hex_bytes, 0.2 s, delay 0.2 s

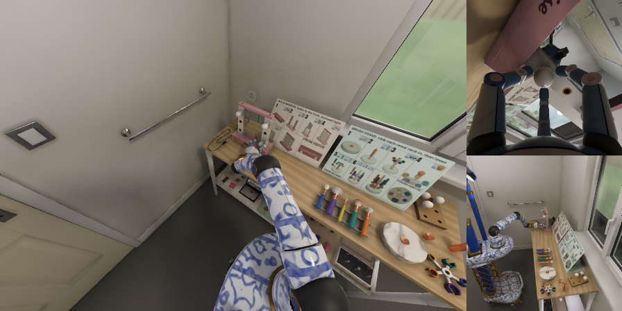R 176 715 693, 60 12 79, -13 -96 24, 42, tips 0 -29 147, 26 15 146, -25 14 146. Base. Head 22 50. Camera 804, 0 77 64, 100 0 0

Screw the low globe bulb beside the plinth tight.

800800800800800800C368008268007DA7F38008237E7801800800800800800
